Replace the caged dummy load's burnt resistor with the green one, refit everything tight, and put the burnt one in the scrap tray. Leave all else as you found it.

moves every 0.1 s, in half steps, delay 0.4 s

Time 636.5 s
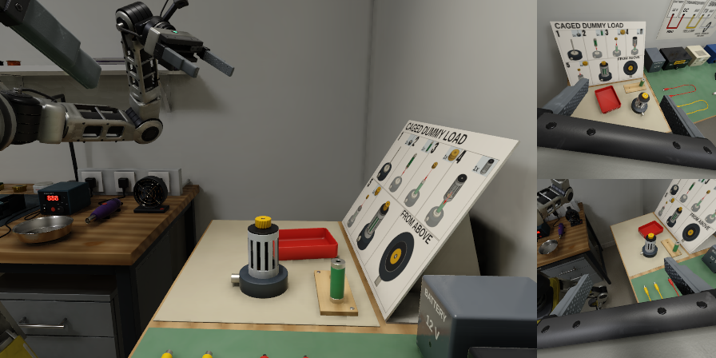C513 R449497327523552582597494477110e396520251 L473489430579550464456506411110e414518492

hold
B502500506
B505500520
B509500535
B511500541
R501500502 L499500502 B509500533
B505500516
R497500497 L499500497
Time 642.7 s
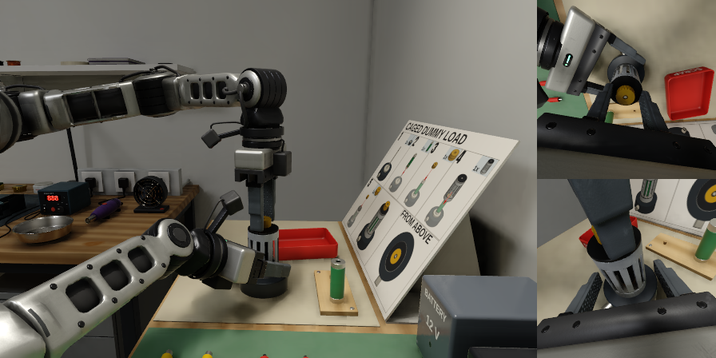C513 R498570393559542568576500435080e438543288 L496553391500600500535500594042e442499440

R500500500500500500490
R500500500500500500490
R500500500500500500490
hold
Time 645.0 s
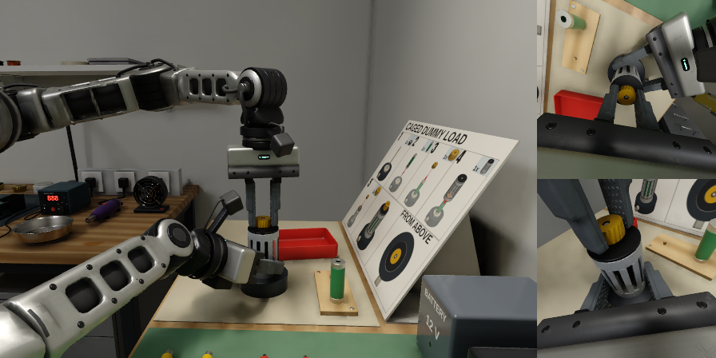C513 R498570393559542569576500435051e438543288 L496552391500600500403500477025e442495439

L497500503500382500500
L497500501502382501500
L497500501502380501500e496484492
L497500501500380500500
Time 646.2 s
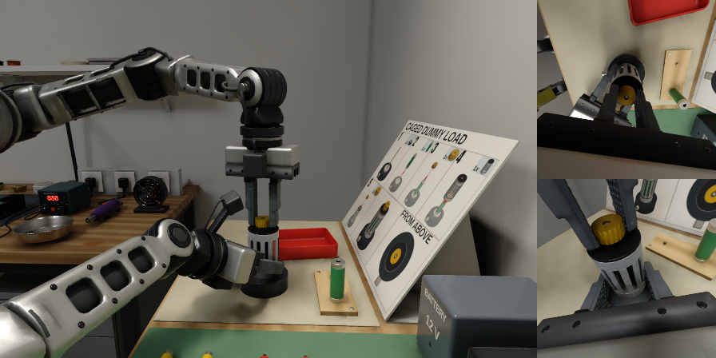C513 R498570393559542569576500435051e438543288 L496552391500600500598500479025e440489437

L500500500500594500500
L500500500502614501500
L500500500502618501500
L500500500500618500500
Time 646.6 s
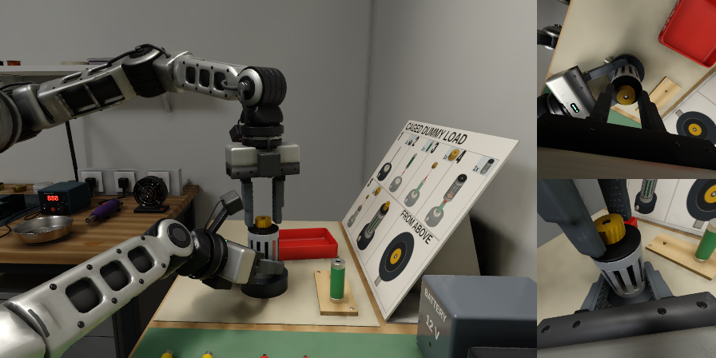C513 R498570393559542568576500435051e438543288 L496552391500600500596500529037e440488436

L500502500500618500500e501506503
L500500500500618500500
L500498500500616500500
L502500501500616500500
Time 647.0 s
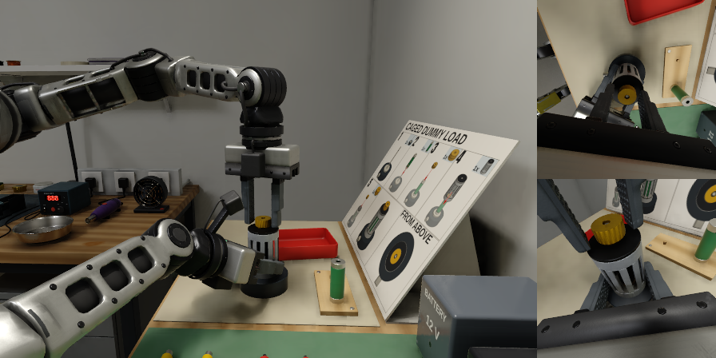C513 R498570393559542569576500435051e438543288 L496552391500600500588500452037e441490437

L500502500500618500500
L500502500500618500500
L500500500500618500500
L500500500500618500500
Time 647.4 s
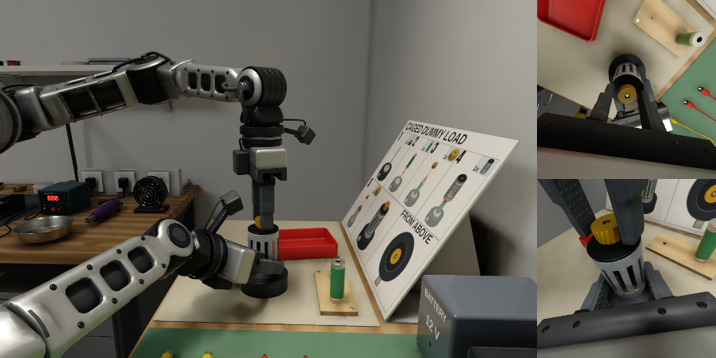C513 R498570393559542569576500435051e438543288 L496552391500600500517500401037e441492438

L500500500500616500500
L500500500500616500500
L500500500500618500500
L500500500500618500500
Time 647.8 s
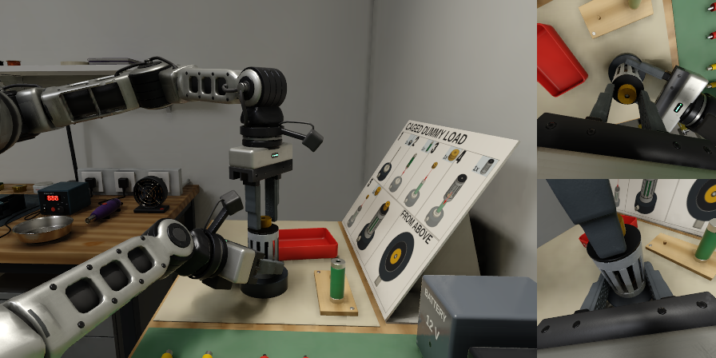C513 R498570393559542569576500435051e438543288 L496552391500600500433500425037e442495439

L500500500500618500500e499500502
L500500500500618500500
L500500500500616500500
L500500500500616500500
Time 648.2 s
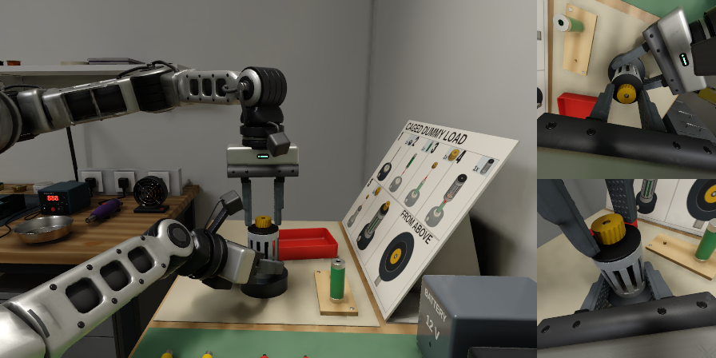C513 R498570393559542569576500435051e438543288 L496552391500600500400500505037e442497439

L500500500500618500500
L500500500500618500500
L500500500500608500463
L500500500500568500500
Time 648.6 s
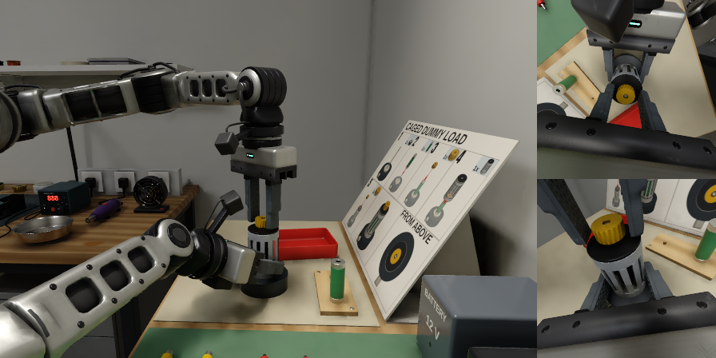C513 R498570393559542569576500435051e438543288 L496552391500600500442500581037e442497439

hold
hold
L499500502500492500500
L499500502500450500500
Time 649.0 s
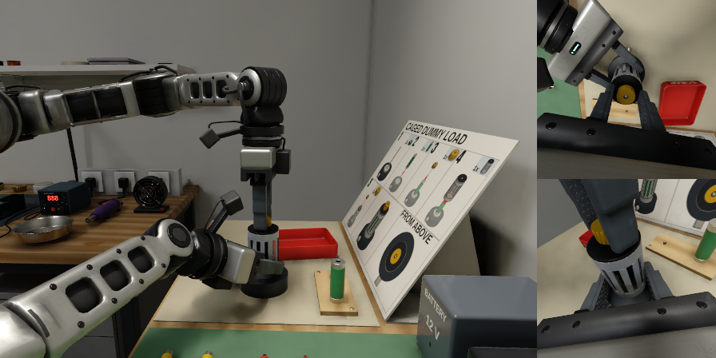C513 R498570393559542569576500435051e438543288 L496552391500600499525501597026e442499440

L499500502502406501500
L499500502502386501500
L501500503500382500500
L501500503500382500500e499486497
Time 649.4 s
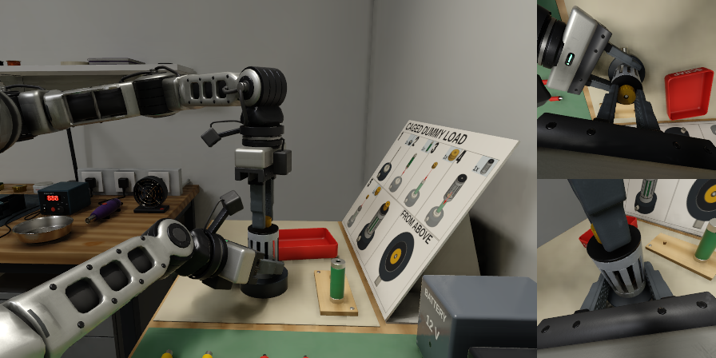C513 R498570393559542569576500435051e438543288 L496552391500600500533500594026e442499440

L499500502500380500500
L499500502500380500500
L499500502500382500500
L499500502500382500500
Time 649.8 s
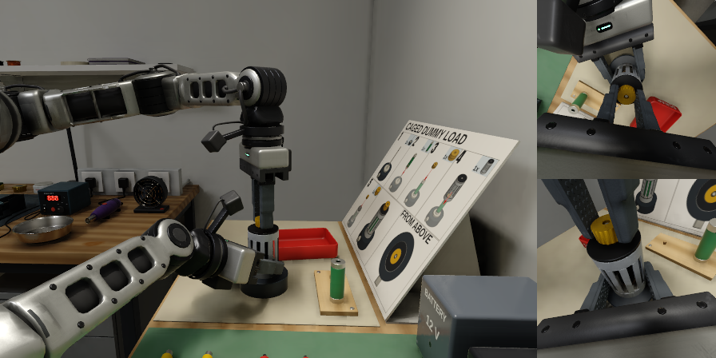C513 R498570393559542569576500435051e438543288 L496552391500600500456500590026e442498440

L499500502500382500500
L499500502500382500500
L499500502500382500500
L499500502499382502500
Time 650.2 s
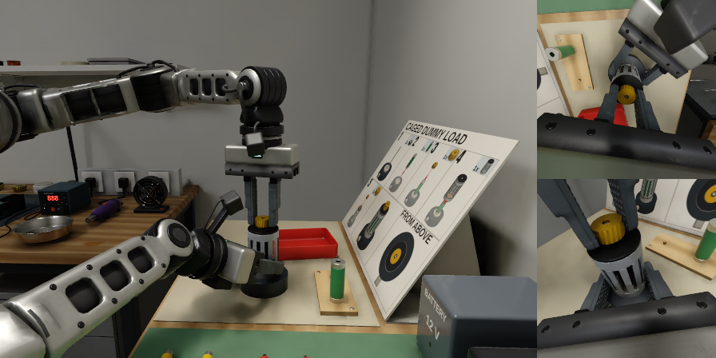C513 R498570393559542569576500435051e438543288 L496552391500600500402500521026e442496439

L499500502499382502500
L497500501500382500500
L497500501500382500500
L499500502499382502500e496484494
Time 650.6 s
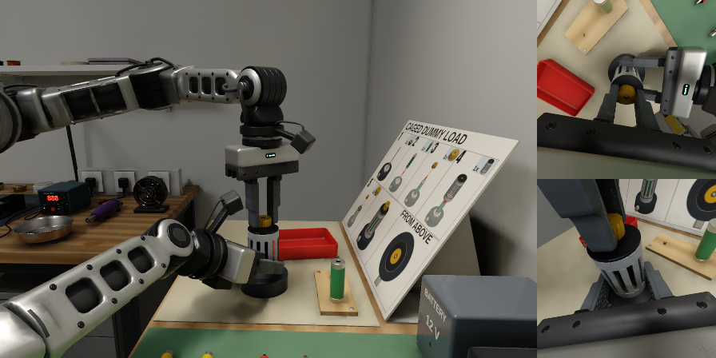C513 R498570393559542569576500435051e438543288 L496552391500600500423500437026e442495439

L497500501499382502500
L497500501500382500500
L497500501500382500500
L497500501500382500500
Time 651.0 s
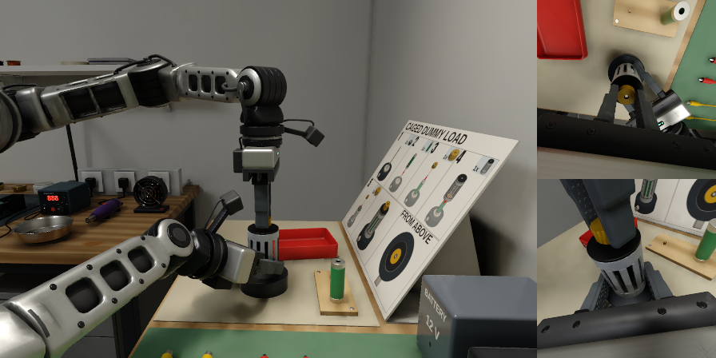C513 R498570393559542569576500435051e438543288 L496552391500600500501500400026e441493438

L500500500500382500500
L500500500500382500500
L500500500500390500515
L500500500500432500511
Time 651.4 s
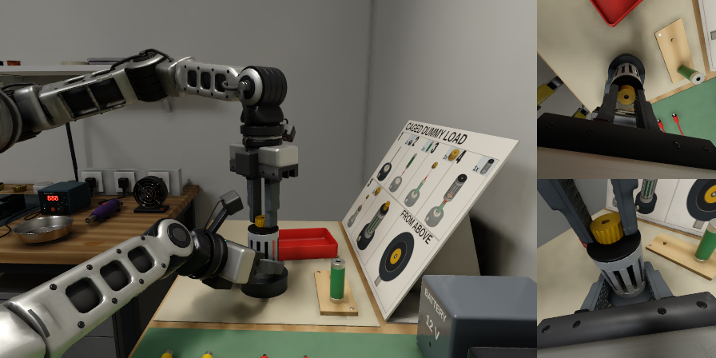C513 R498570393559542569576500435051e438543288 L496552391500600500579500439026e441490437

L500500500500476500500
hold
hold
hold
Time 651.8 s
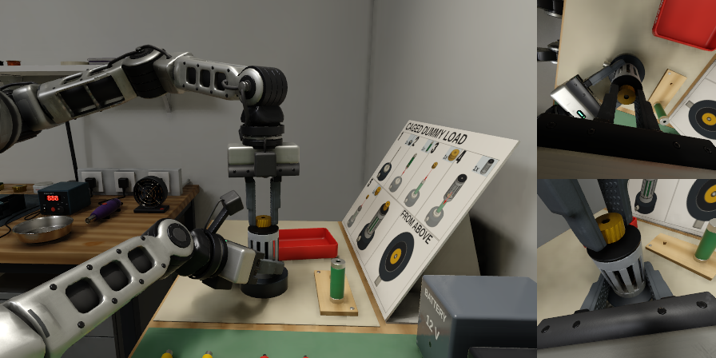C513 R498570393559542568576500435051e438543288 L496552391500600500598500521031e440488436

L498500499500550500500
L498500499500600500500
L499500502500616500500
L500500500500618500500
L500500500500618500500
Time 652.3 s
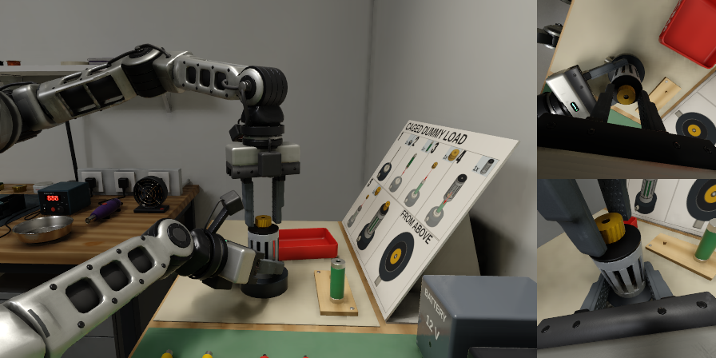C513 R498570393559542568576500435051e438543288 L496552391500600500595500532037e440488436

L500500500500618500500
L502500501500618500500
L500500500500616500500
L500502500500616500500
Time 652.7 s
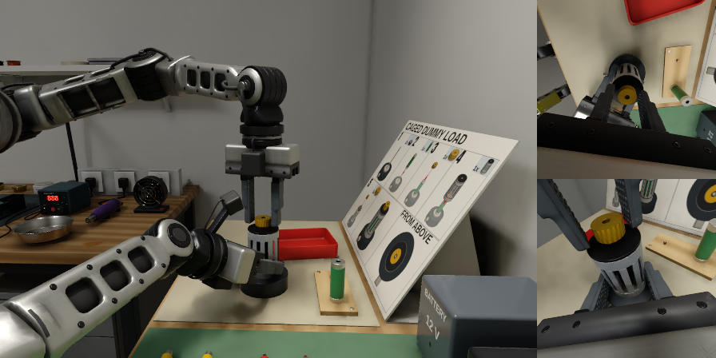C513 R498570393559542569576500435051e438543288 L496552391500600500588500452037e441490437

L500500500500618500500e499502502
L500500500500618500500
L500500500500618500500
L500500500500616500500
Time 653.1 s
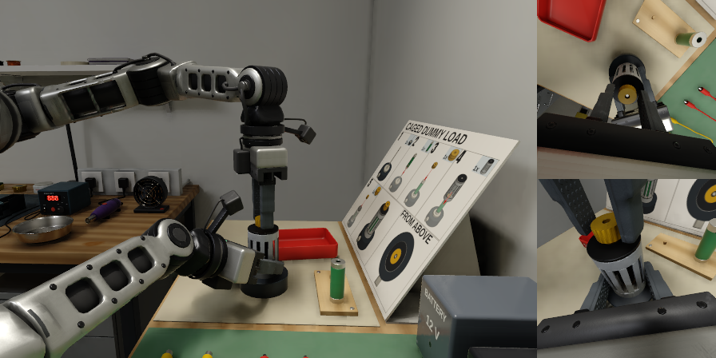C513 R498570393559542569576500435051e438543288 L496552391500600500517500401037e441493438

L500500500500616500500
L500500500500618500500
L500500500500618500500
L500500500500618500500
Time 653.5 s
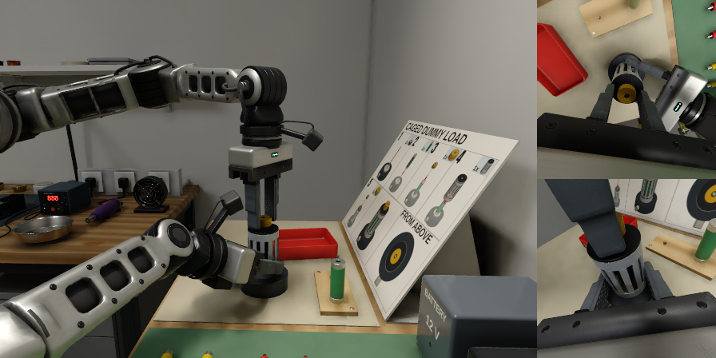C513 R498570393559542569576500435051e438543288 L496552391500600500433500425037e442494438

L498502499500618500500
L500500500500616500500
L500500500500616500500
L500500500500618500500
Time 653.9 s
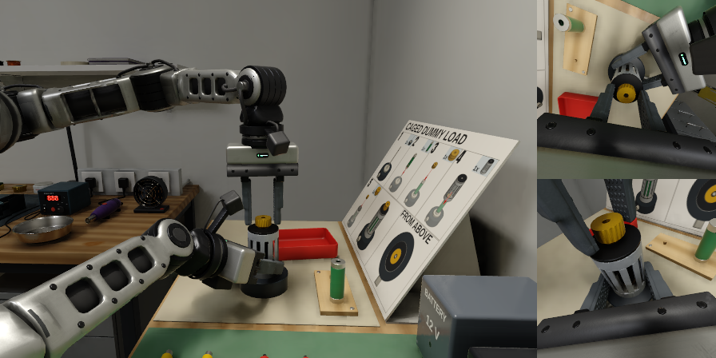C513 R498570393559542569576500435051e438543288 L496552391500600500400500505037e442496439

L500500500502618501500
L500500500502618501500
L500500500500610500463
L500500500500566500500
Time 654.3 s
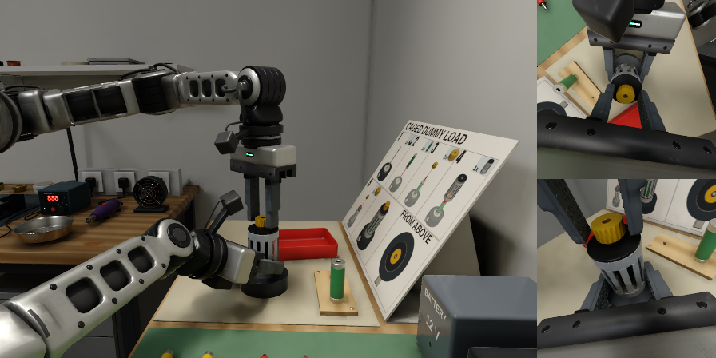C513 R498570393559542569576500435051e438543288 L496552391500600500442500581037e442498440

L500500500500522500500
hold
L500500500500492500500
L500500500500450500500e498490499
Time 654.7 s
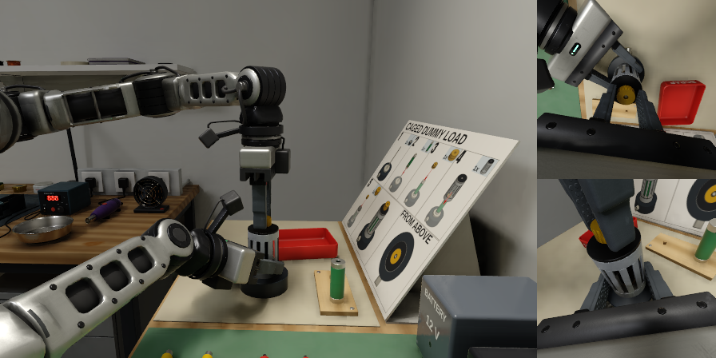C513 R498570393559542569576500435051e438543288 L496552391500600500526500597026e442499440

L500500500500406500500
L500500500500386500500
L499500502500382500500
L499500502500382500500
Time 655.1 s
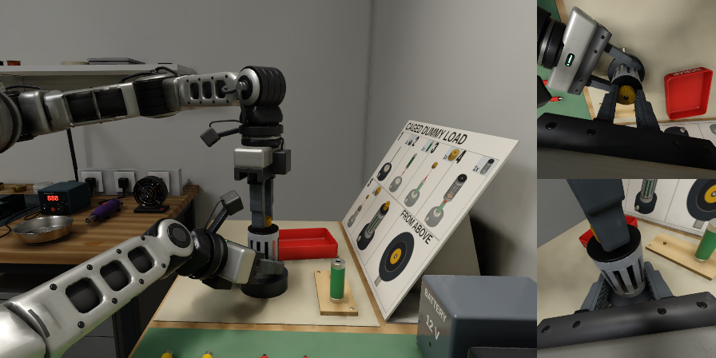C513 R498570393559542569576500435051e438543288 L496552391500600500533500594026e442499440

L499500502500382500500
L499500502500382500500
L499500502500382500500
L499500504500384500500
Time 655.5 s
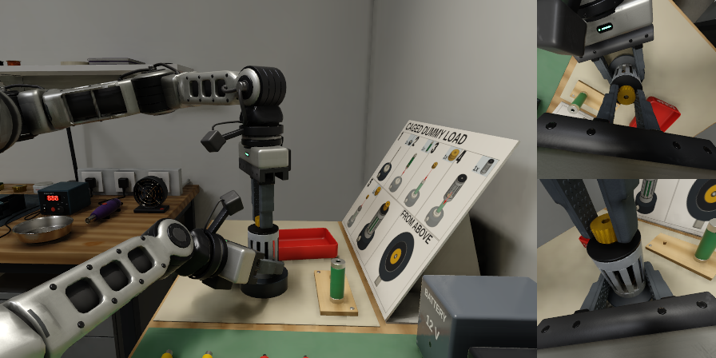C513 R498570393559542569576500435051e438543288 L496552391500600500455500590026e442498439

L499500504500384500500
L499500504500382500500e498486499
L499500504500382500500
L497500503502382501500
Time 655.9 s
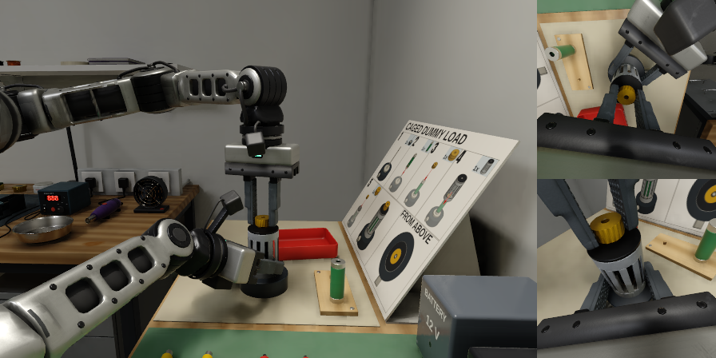C513 R498570393559542569576500435051e438543288 L496552391500600500402500521026e442497439

L497500501502382501500
L497500501502382501500
L497500501500384500500
L496500500500384500500
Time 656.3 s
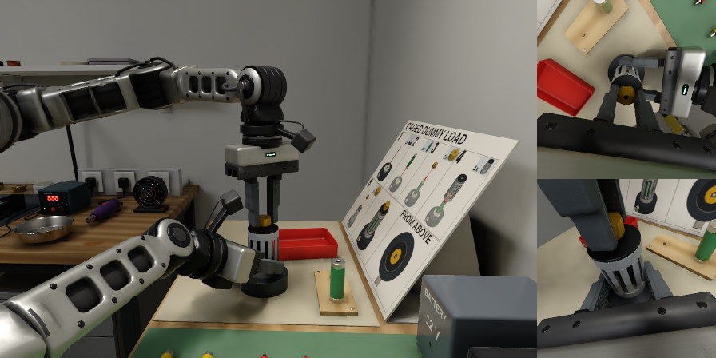C513 R498570393559542569576499435051e438543288 L496552391500600500423500437026e442494439

L496500500499382502500
L496500500499382502500
L496500499501382503500e495486492
L496500499501384503500
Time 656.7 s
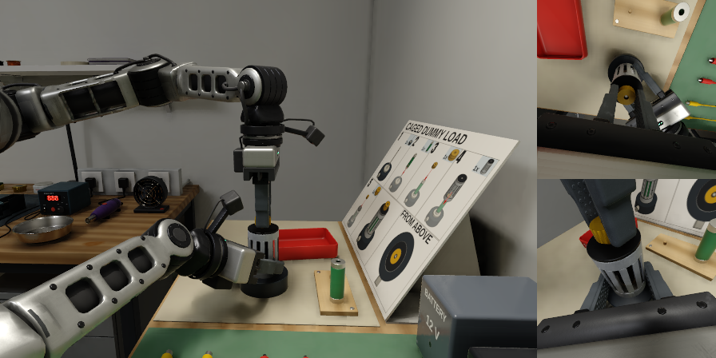C513 R498570393559542569576500435051e438543288 L496552391501600500502500400026e441493438

L496500499500384500500
L496500499500382500500
L496500499499390502514
L496500499500434500511
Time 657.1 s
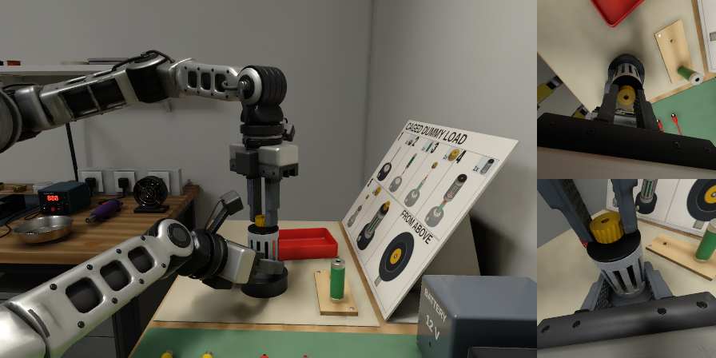C513 R498570393559542569576500435051e438543288 L496552391500600500580500439026e441491437

L498498499500478500500
hold
L501500498500508500500
L501502498500550500500
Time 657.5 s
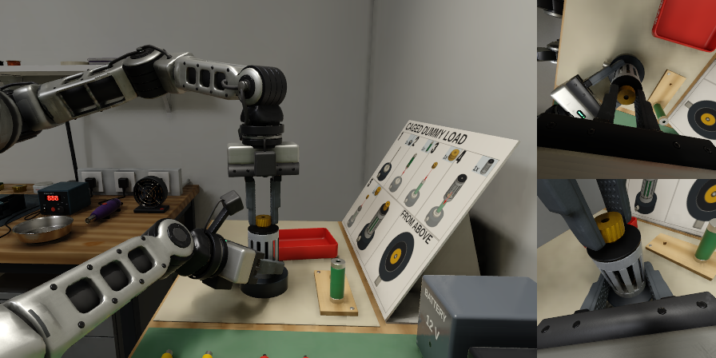C513 R498570393559542569576500435051e438543288 L496552391500600500598500522037e440488436

L500500500500594500500
L501500503500614500500
L502500501500618500500
L500500500500618500500
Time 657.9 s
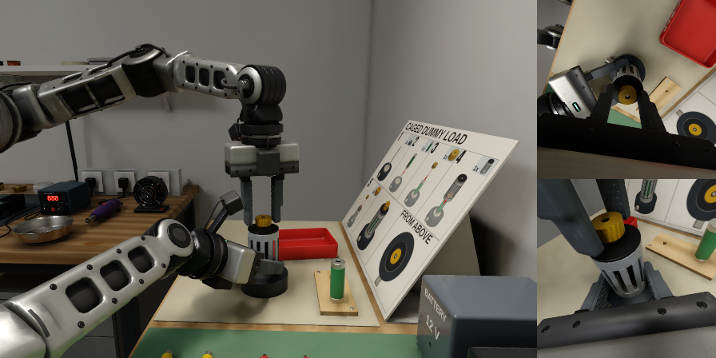C513 R498570393559542568576500435051e438543288 L496551391500600500596500529037e440488436

L500500500500618500500
L500500500500616500500e499502502
L500500500500616500500
L500500500501618498500
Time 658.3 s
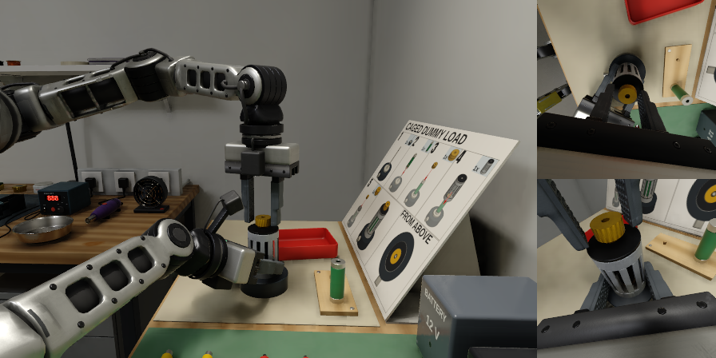C513 R498570393559542569576500435051e438543288 L496551391500600500588500452037e441490437

L500502500500618500500
L500500500500618500500
L500500500500618500500
L500500500500616500500
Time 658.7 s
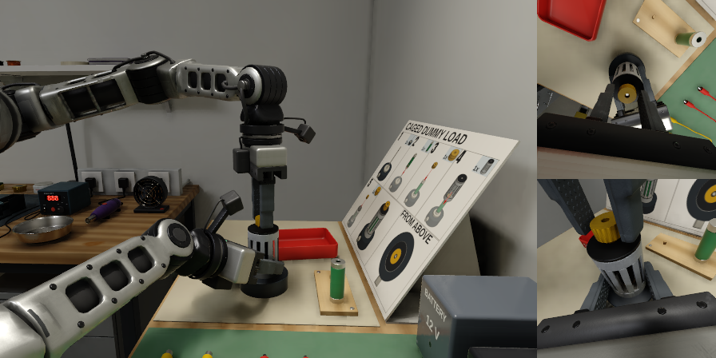C513 R498570393559542569576500435051e438543288 L496551391500600500517500402037e441492438

L500500500500616500500
L500500500500618500500
L500500500500618500500
L500500500500618500500
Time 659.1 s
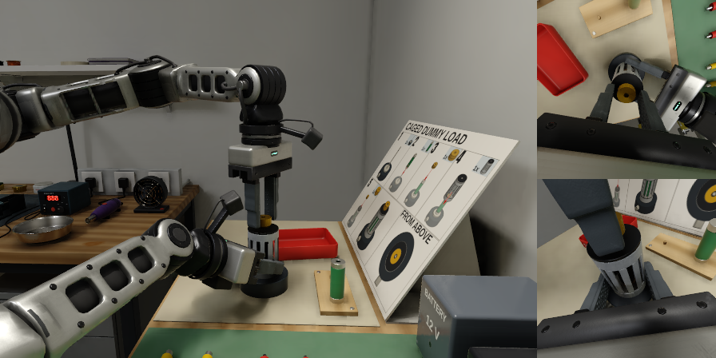C513 R498570393559542569576500435051e438543288 L496551391500600500433500426037e442494439

L500500500500618500500
L500502500500616500500
L500500500500616500500
L500500500500618500500
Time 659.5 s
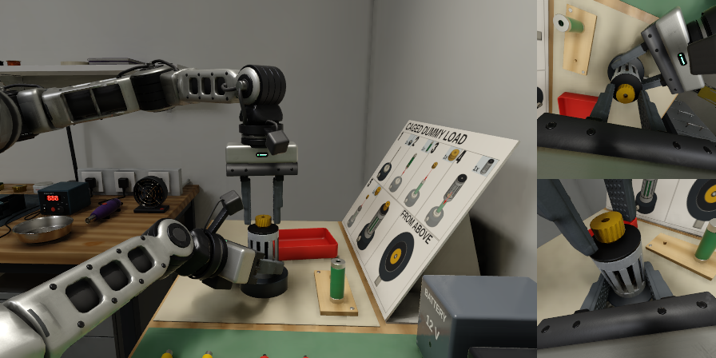C513 R498570393559542569576500435051e438543288 L496551391500600500400500506037e442496439

L500500500502618501500
L500500500502616501500
L500500500500608500500
L500500500500568500500
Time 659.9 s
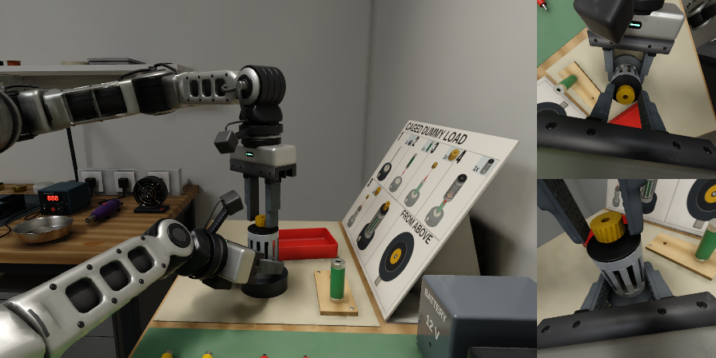C513 R498570393559542569576500435051e438543288 L496552391500600500442500581037e442498440

L500500500500524500500
hold
hold
L500500500500500500463
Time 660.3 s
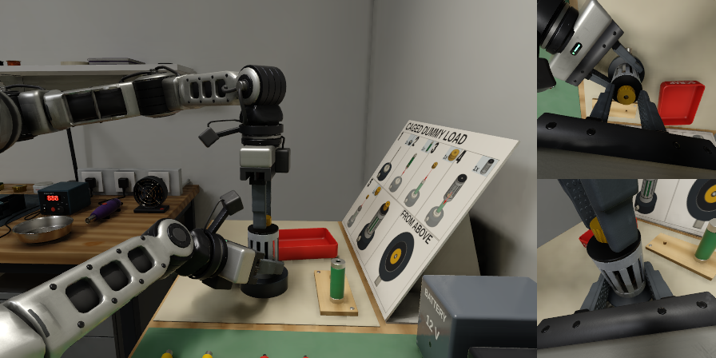C513 R498570393559542569576500435051e438543288 L496552391500600500525500597037e442499440

hold
hold
L500500500
L500500500500492500500
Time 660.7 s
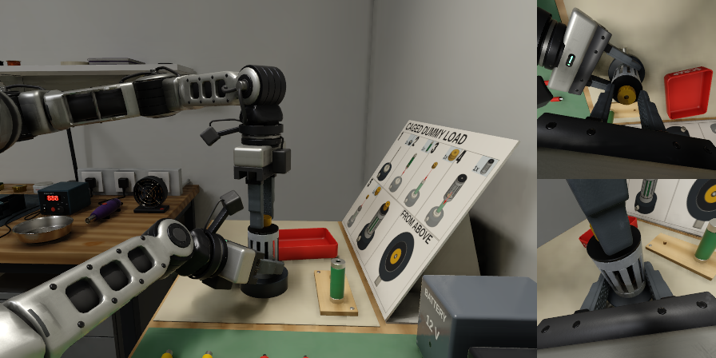C513 R498570393559542569576500435051e438543288 L496552391500600500535500594037e442499440

L500500500500450500500e498490499
L500500500500404500500
L500500500500386500500
L500500500500384500500
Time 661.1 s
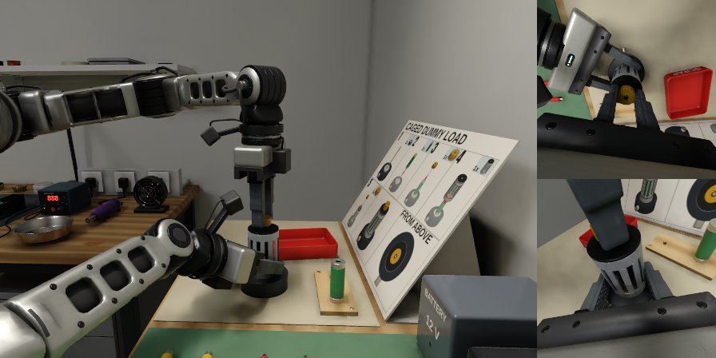C513 R498570393559542569576500435051e438543288 L496552391500600500535500594026e442499440

L499500502500382500500
L499500502500382500500
L499500502500382500500
L499500502500382500500
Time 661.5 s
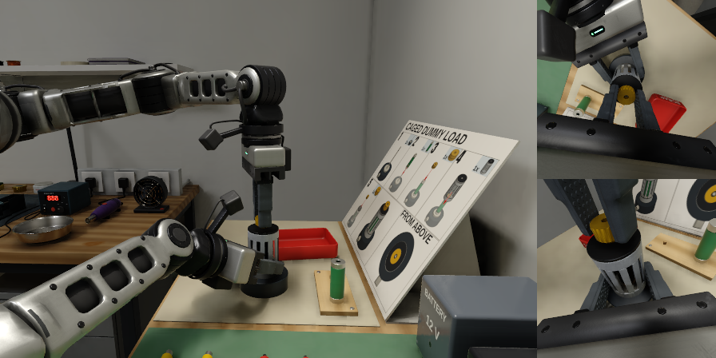C513 R498570393559542569576500435051e438543288 L496552391500600500466500594026e442498439

L499500504500382500500
L499500504500382500500
L499500504499382502500e499486497
L497500503499384502500
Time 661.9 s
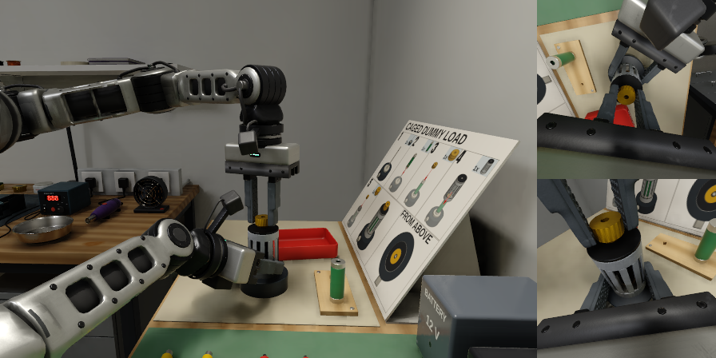C513 R498570393559542569576500435051e438543288 L496551391500600500405500532026e442497439

L497500503502384501500
L497500501501382503500
L497500501499382502500
L496500500500382500500
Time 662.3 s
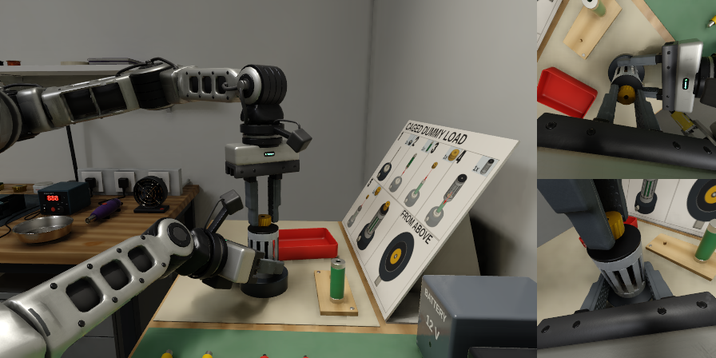C513 R498570393559542568576499435051e438543288 L496551391500600499416500445026e442495439

L496500500499382502500
L496500500499384502500
L496500500499384502500
L496500499499382502500
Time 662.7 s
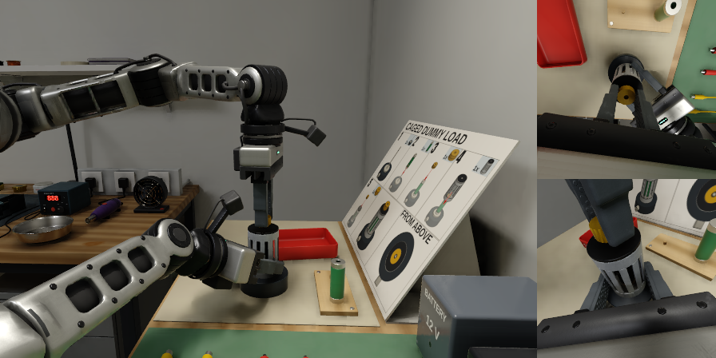C513 R498570393559542569576500435051e438543288 L496551391501600500491500400026e441493438

L496500499499382502500
L496500499500384500500e495480492
L496500499500384500500
L497500497500390500514
